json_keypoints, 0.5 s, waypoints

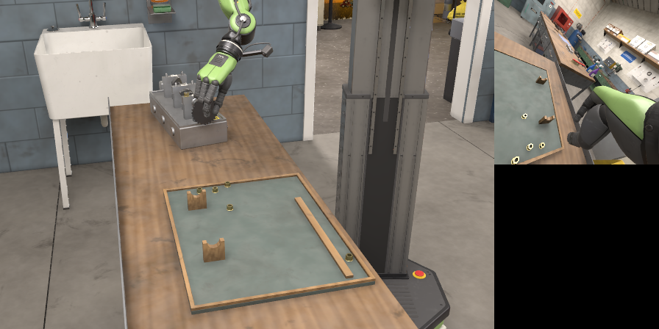R 411 -517 1078, 9 -21 -97, 89 -41 17, 13, tips 15 28 124, 15 66 125, 7 44 75, -10 40 66. Base. Camera 1727 -381 1562, -90 -4 -43, -3 100 -1
{"arm": {"points": [399.6, -491.6, 1194.7, 396.0, -510.4, 1075.1, 425.0, -523.9, 1080.8], "thumb": [14.8, 27.6, 124.3], "index": [15.1, 66.1, 125.4], "middle": [6.6, 44.1, 74.7], "ring": [-9.8, 40.3, 65.9]}, "base": [0.0, 0.0, 0.000]}

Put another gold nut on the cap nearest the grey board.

{"arm": {"points": [391.1, -493.8, 1196.6, 388.1, -512.7, 1077.0, 417.1, -526.1, 1082.8], "thumb": [14.9, 27.4, 124.3], "index": [14.5, 66.0, 125.4], "middle": [6.6, 44.0, 74.7], "ring": [-9.8, 40.3, 66.0]}, "base": [12.8, 0.1, 0.017]}
